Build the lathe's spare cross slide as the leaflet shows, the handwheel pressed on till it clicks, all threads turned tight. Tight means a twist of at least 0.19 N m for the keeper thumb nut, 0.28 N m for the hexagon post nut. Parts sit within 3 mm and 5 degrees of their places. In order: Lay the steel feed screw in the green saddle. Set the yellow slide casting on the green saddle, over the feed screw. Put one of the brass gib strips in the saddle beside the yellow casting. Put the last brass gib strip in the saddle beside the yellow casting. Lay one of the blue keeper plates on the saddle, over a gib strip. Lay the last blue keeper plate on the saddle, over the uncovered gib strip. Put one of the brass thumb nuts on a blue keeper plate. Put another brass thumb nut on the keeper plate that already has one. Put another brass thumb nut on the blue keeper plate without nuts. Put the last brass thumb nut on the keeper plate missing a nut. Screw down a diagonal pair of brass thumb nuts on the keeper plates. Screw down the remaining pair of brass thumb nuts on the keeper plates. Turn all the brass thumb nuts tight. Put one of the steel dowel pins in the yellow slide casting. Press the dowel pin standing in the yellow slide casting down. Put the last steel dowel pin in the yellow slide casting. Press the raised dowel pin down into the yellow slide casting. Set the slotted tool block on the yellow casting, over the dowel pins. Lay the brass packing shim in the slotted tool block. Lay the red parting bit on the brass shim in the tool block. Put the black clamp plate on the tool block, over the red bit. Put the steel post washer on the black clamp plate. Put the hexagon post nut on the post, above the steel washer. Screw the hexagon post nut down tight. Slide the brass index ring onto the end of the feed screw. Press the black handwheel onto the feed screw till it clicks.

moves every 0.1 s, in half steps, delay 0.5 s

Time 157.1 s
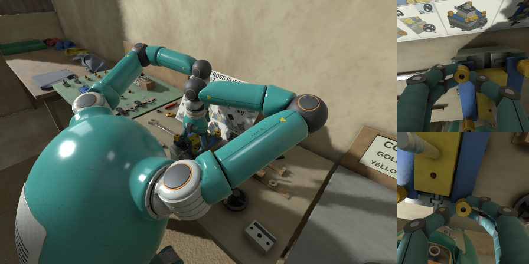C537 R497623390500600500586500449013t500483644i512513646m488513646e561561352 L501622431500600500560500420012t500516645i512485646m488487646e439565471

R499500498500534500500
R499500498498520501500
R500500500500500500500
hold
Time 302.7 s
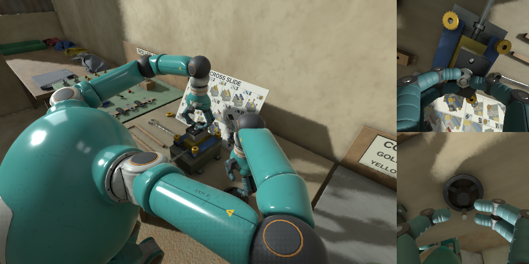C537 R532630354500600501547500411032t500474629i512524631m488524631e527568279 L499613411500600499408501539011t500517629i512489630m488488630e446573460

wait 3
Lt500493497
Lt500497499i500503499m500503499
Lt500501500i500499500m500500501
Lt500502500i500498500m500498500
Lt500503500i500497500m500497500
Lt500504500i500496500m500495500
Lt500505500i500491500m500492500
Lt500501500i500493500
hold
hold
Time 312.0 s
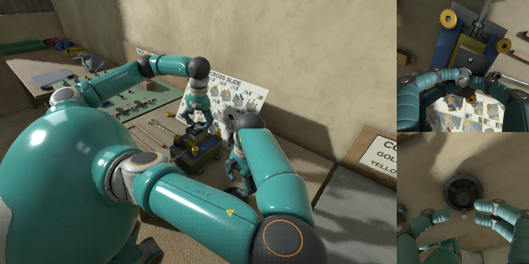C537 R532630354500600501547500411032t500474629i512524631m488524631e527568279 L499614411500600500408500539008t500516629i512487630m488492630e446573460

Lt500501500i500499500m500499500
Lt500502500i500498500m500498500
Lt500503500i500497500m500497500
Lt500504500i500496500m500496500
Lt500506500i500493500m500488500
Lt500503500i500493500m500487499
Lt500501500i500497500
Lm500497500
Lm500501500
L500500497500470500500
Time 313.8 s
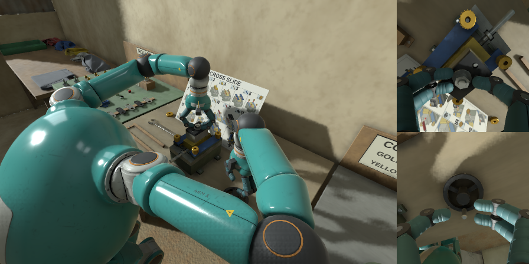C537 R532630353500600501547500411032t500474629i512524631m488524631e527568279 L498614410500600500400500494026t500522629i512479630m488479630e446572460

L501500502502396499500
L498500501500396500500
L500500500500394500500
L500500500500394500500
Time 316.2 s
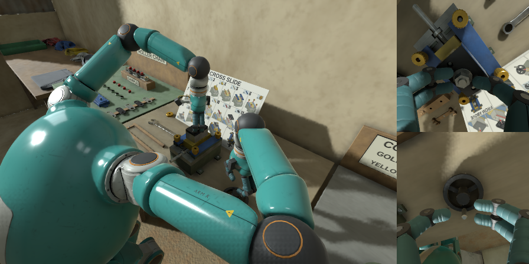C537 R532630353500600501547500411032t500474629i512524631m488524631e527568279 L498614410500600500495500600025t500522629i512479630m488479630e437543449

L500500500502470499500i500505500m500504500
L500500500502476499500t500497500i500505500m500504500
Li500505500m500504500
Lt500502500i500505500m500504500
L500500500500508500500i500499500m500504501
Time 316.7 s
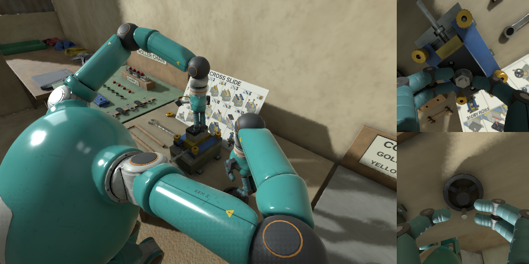C537 R532630353500600501547500411032t500474629i512524631m488524631e527568279 L498614410500600499487501599023t500521629i512480630m488480630e437543449

L500500500500542500500t500500499i500501500m500500501
L500500500500580500500t500496498i500502498m500501499e507516513
L500500500501598502500t500493498i500505498m500503498
L499500498500602500500t500495498i500504498m500503498
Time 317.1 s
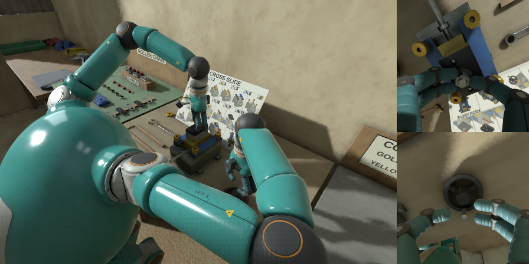C537 R532630353500600501547500411032t500474629i512524631m488524631e527568279 L498614410501600500472500596015t500517629i512486630m488484630e436541448

L500500497500602500500t500495498m500504498
L500500497501602502500t500495497i500504498m500504497
L500500497501602502500t500494497i500505498m500505497
L500500497500602500500t500493497
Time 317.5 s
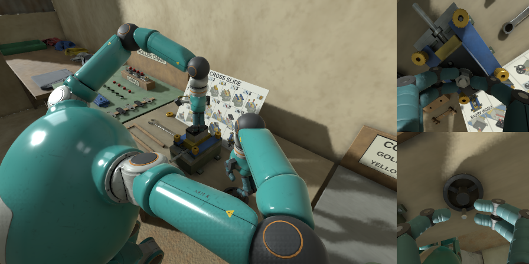C537 R532630353500600501547500411032t500474629i512524631m488524631e527568279 L499614410501600500504500600014t500518629i512487631m488487631e437543450

L499500496500602500500e507522510
L498500497498602501500t500492497i500506498m500506497
L498500497498602501500i500506497
L498500497500602500500
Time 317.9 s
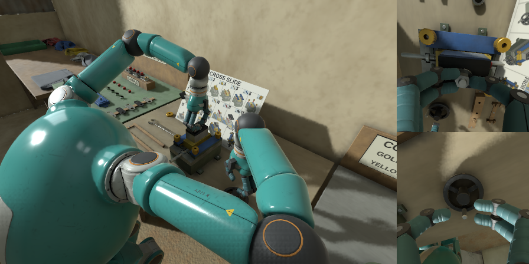C537 R532630354500600501547500411032t500474629i512524631m488524631e527568279 L499614410500600500573499569012t500517629i512488630m488487630e439549454

L498500497500602500500e505518506
L498500497500604500500
L498500497500602500500
L498500497500602500500
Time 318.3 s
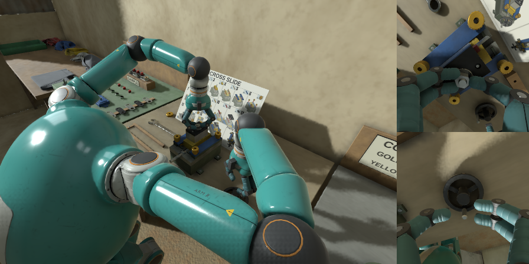C537 R532630354500600501547500411032t500474629i512524631m488524631e527568279 L499614411500600500600500498011t500516629i512488630m488487630e441555456

L498500497500602500500
L498500497498602501500e505518504
L498500497498602501500
L498500497500602500500
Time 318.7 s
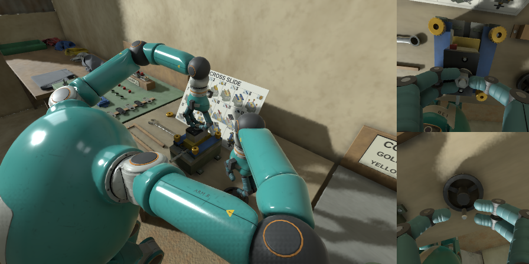C537 R532630354500600501547500411032t500474629i512524631m488524631e527568279 L499614411501600500570500429011t500516629i512488630m488487631e442560458

L498500497500602500500
L499500498500602500500
L499500498500604500500e506510498
L499500498500602500500
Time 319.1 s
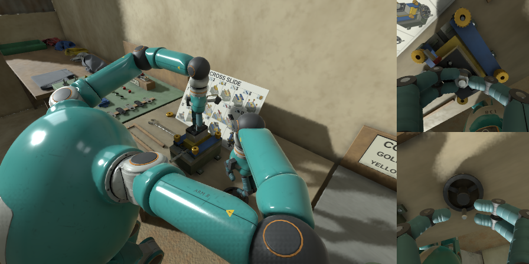C537 R532630354500600501547500411032t500474629i512524631m488524631e527568279 L499614410501600500501500400011t500516629i512488630m488487631e443565459

L500500497500602500500
L500500497500602500500
L500500497500602500500
L500500497500594500500
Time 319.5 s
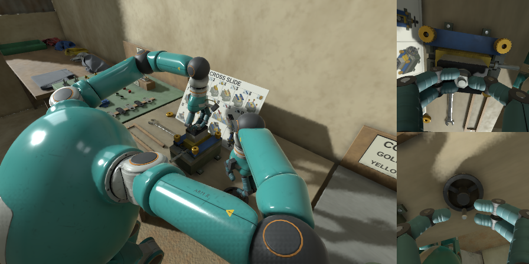C537 R532630354500600501547500411032t500474629i512524631m488524631e527568279 L499614410501600500430500428011t500515629i512487630m488486631e445569460

L500498497500558500500
L500498497501520502500
hold
L502498496500500500500
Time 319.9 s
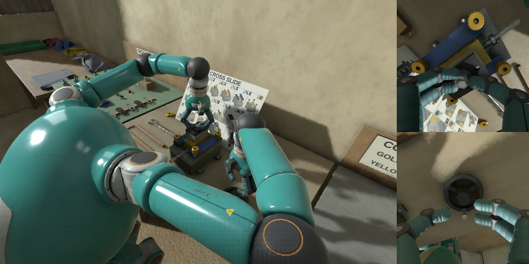C537 R532630354500600501547500411032t500474629i512524631m488524631e527568279 L498614410501600500400501498011t500515629i512488630m488487631e446572460

Lt500495496i500504498m500505497
Lt500498499i500501499m500502499
Lt500501500i500499500m500499500
Lt500502500i500497500m500498500
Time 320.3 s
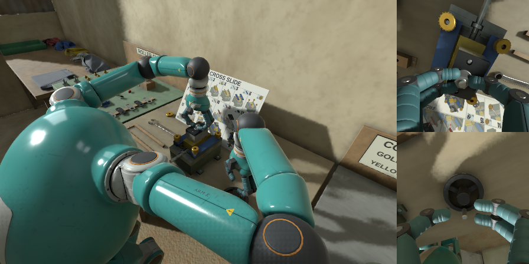C537 R532630354500600501547500411032t500474629i512524631m488524631e527568279 L498614411500600500409500542011t500516629i512488630m488487631e446574460

L500500497t500503500i500496500m500496500
Lt500504500i500495500m500495500
Lt500505500i500493500m500495500
Lt500502500
hold
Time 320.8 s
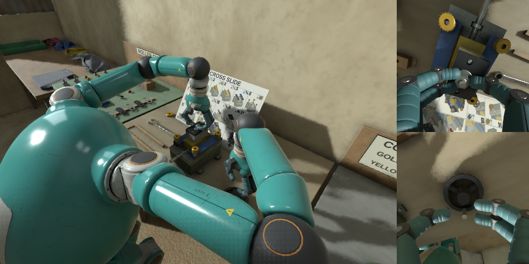C537 R532630354500600501547500411032t500474629i512524631m488524631e527568279 L499614411500600500410500543011t500517629i512489630m488487631e446574460

hold
L500500500500492500500
L500500500500454500500
Re499500498 L500500500500416500500e487462499
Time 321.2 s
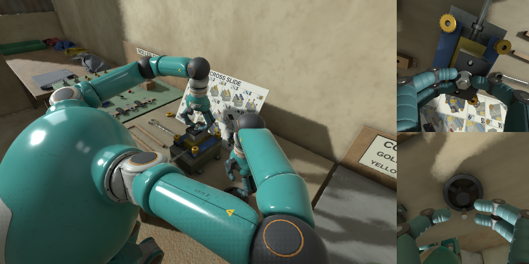C537 R532630353500600501547500411032t500474629i512524631m488524631e527568279 L499614410500600500410500543021t500521630i512483630m488481631e447574459

L498500501500398500500
L498498501500394500500e489466498
L501500502500394500500
L501500502500396500500
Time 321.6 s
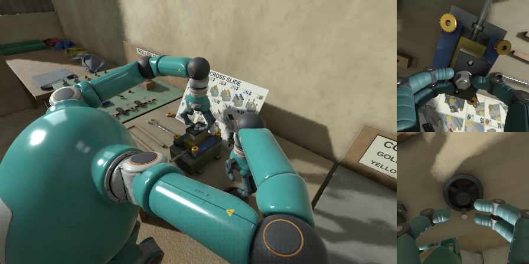C537 R532630354500600501547500411032t500474629i512524631m488524631e527568279 L499614410500600500408500540025t500522630i512480630m488480631e446574459

L500500500500394500500
L500498500500394500500
L500498500500396500500
L500500500500394500500e493474493
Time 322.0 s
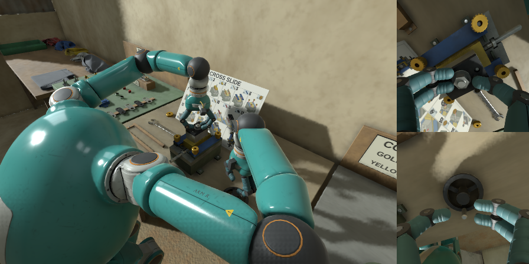C537 R532630353500600501547500411032t500474629i512524631m488524631e527568279 L498614410500600500405500470025t500522630i512480630m488480631e444567459

L500500500502394499500
L500500500500394500500
L500500500500396500500e496490498
L501500502500394500500
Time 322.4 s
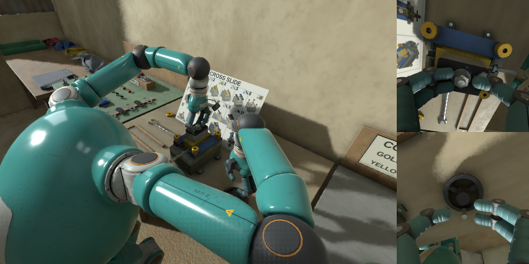C537 R532630354500600501547500411032t500474629i512524631m488524631e527568279 L499614410500600500454500411025t500522630i512480630m488480631e443563459

L501500502500394500500
L501500502500394500500
L500500500500394500500
L500500500500394500500e491470487
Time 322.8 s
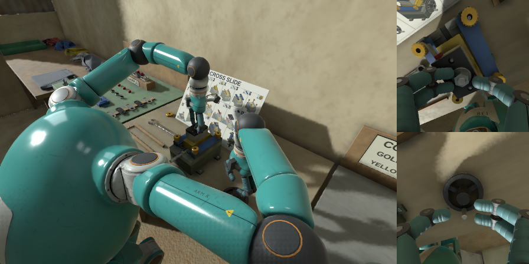C537 R532630353500600501547500411032t500474629i512524631m488524631e527568279 L498614410500600500533500405025t500522630i512480630m488480631e441558457

L500498500500394500500
L500498500500394500500
L498500501500396500500
L501500502500394500500
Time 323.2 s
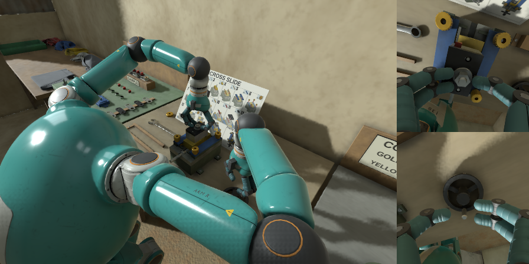C537 R532630354500600501547500411032t500474629i512524631m488524631e527568279 L499614410500600500591500458025t500522630i512480630m488480631e440555456

L501500502500394500500e489468478
L500500500500396500500
L499500498500396500500e493478483
L500500500500402500500e497490492
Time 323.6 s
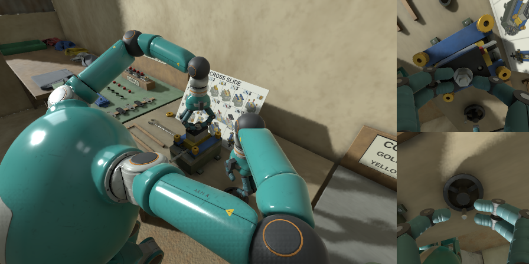C537 R532630353500600501547500411032t500474629i512524631m488524631e527568279 L499614410500600500593500536025t500522630i512480630m488480631e439548453

L501500502500440500500
hold
L500500500500498500500
hold
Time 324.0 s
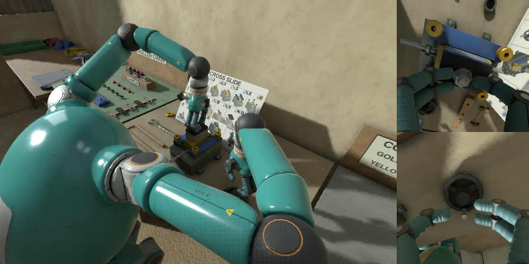C537 R532630354500600501547500412032t500474629i512524631m488524631e527568279 L499614410500600500547500588025t500522630i512480630m488480631e437542449

Lt500494500i500504501m500504500
L499500498m500505500
L499500498500494500500t500494500i500505500m500505500
L499498498500462500500t500501500i500505500m500505500
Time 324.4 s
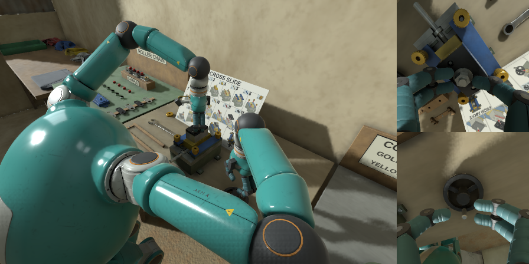C537 R532630354500600501547500411032t500474629i512524631m488524631e527568279 L499614410500600500492500600025t500522630i512480630m488480631e436541447

L499498498500434500500i500505500m500505500
L500500500502450499500t500502499i500505500m500505500
Li500505499m500500499
L500500500500498500500t500499499i500501499m500501499
L498500501500508500500t500490495i500507496m500508496
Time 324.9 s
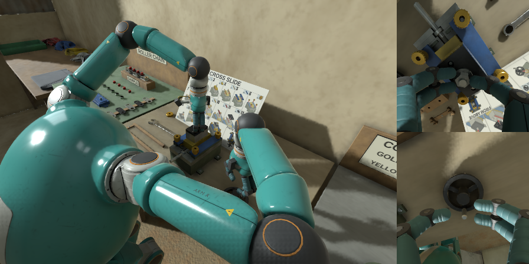C537 R532630354500600501547500411032t500474629i512524631m488524631e527568279 L498614410500600500490500600016t500518630i512483631m488484631e436540447

L498500501500546500500t500482489i500513491m500515491
L500500500500586500500t500483490i500514492m500515491
L500500500500604500500t500482488i500516490m500517489
L500500500500606500500t500480487i500517489m500519488
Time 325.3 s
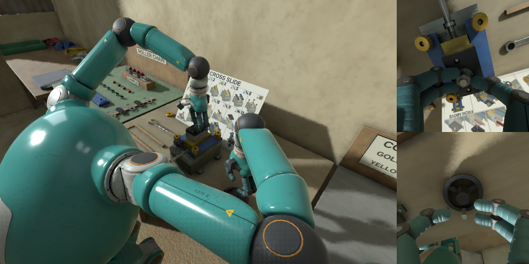C537 R532630353500600501547500411032t500474629i512524631m488524631e527568279 L498614410501600500459500591014t500519630i512488631m488488631e435538445

L499500498501608502500t500478485i500519487m500521486
L499500498501606502500
L499502498500608500500
L499502498500608500500
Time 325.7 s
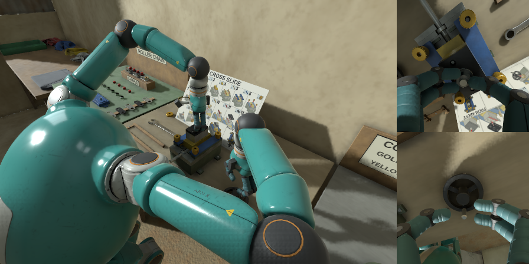C537 R532630353500600501547500411032t500474629i512524631m488524631e527568279 L498614410501600500492500600010t500516628i512489630m488488631e436540448

L500502497501606502500
L499502496501606502500e506520508
L499502496500608500500
L499502496500608500500
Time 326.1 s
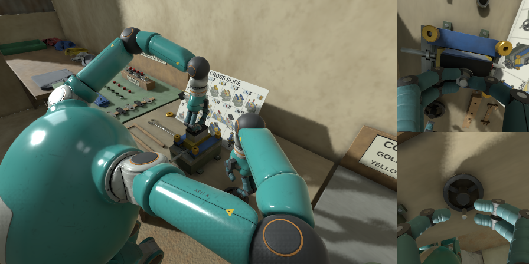C537 R532630354500600501547500411032t500474629i512524631m488524631e527568279 L498613410501600500559499581010t500516629i512489631m488488631e438547453

L499502496500608500500
L498502494500600500500
L498502494500562500500
hold
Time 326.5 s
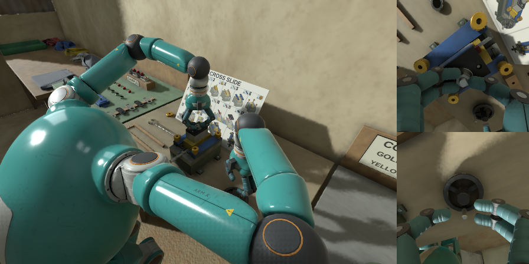C537 R532630354500600501547500411032t500474629i512524631m488524631e527568279 L498613410500600500600500503010t500516629i512489631m488488631e440553456

L498502494500504500500
hold
hold
L498502494500502500500
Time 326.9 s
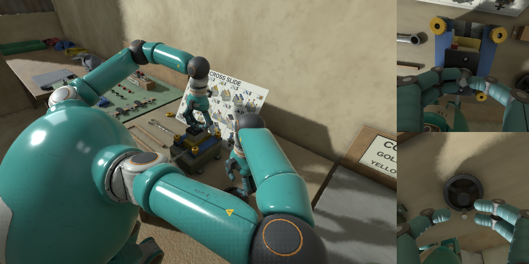C537 R532630354500600501547500411032t500474629i512524631m488524631e527568279 L499613411501600500572500431010t500516629i512489631m488488631e442559458

L498502494500518500500
L498502494498536501500
L498502494498544501500
L496502495500546500500
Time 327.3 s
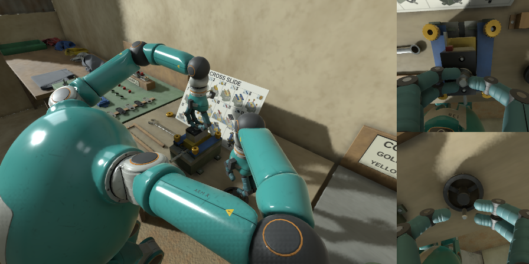C537 R532630354500600501547500411032t500474629i512524631m488524631e527568279 L499613411501600500565500424010t500516629i512489631m488488631e442560458

L496502495500544500500
L498502494500544500500e498500501
L498502494500546500500t500479485i500520486m500521485
L496502495500546500500
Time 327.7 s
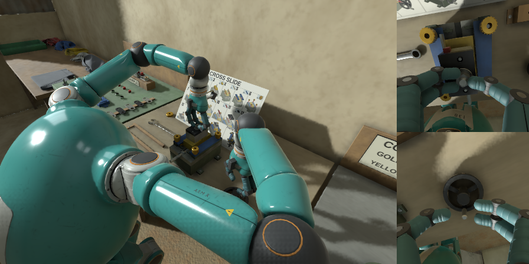C537 R532630354500600501547500411032t500474629i512524631m488524631e527568279 L499613411500600500553500415010t500515629i512489631m488488631e442561458

L496502495498548501500
L496502495498548501500
L496502495500546500500
L496502495500544500500
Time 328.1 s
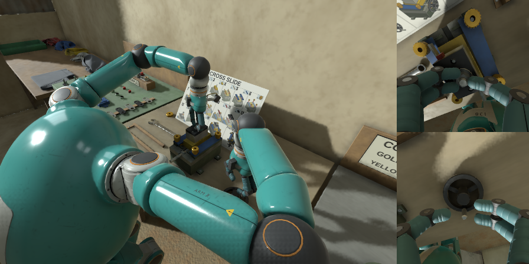C537 R532630354500600501547500411032t500474629i512524631m488524631e527568279 L499613411501600500522500403010t500515629i512488631m488488631e443562459

L496502495500534500500
L496502495500524500500
L498502494498518501500
L500500500500496500500
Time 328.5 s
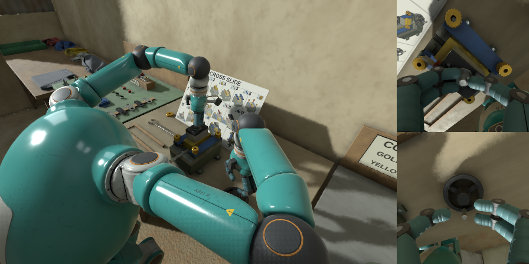C537 R532630354500600501547500411032t500474629i512524631m488524631e527568279 L499613411500600500488500401010t500515629i512488631m488488631e443564459

Li500522485
hold
hold
hold
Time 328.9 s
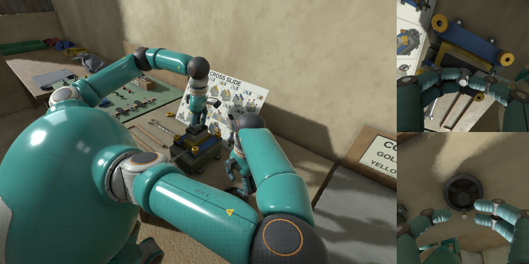C537 R532630354500600501547500411032t500474629i512524631m488524631e527568279 L499613411501600501464501407010t500516629i512488631m488488631e444565459

L500500500500502500500
L500500500500510500500
L500500500500518500500
L500500500500522500500
L500500500500500500500
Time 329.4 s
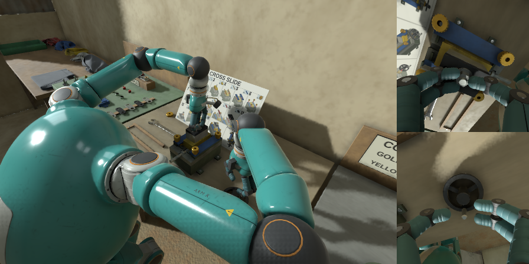C537 R532630354500600501547500411032t500474629i512524631m488524631e527568279 L499613411501600501465501406010t500516629i512488631m488488631e444565459

L500500500500490500500
hold
hold
hold
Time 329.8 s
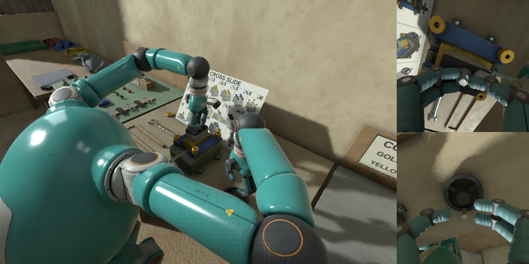C537 R532630354500600501547500411032t500474629i512524631m488524631e527568279 L499613411501600501458501409010t500516629i512487631m488489631e444566459

L500496500t500481487i500520486m500519486
L500492500t500491495i500510495m500509495
Lt500501500i500500501m500499500
Lt500502500i500498500m500498500
Lt500503500i500497500m500497500
Lt500504499i500495499m500496499
Lt500506500i500493499m500492499
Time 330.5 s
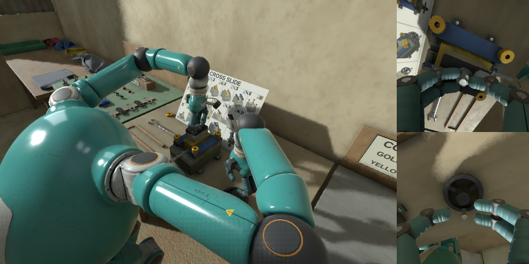C537 R532630354500600501547500411032t500474629i512524631m488524631e527568279 L499613411501600501460501408010t500516629i512488631m488489631e444566459

Lt500503500
hold
Lm500498500
Rt500499502i500502501m500502502
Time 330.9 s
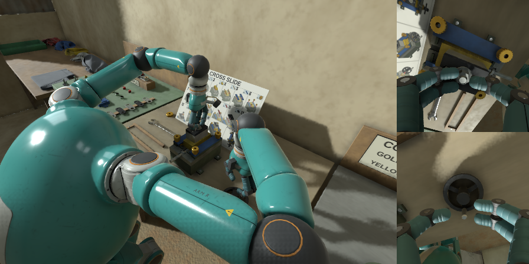C537 R532630353501600501547500411032t500474629i512524631m488524631e527568279 L499612411501600501460501408015t500518629i512486632m488486632e444565459

Rt500489511i500513510m500513511
Rt500470518i500531517m500531517
Rt500460514i500538514m500538514
Rt500464505i500533506m500532506
Rt500477499i500519500m500519500
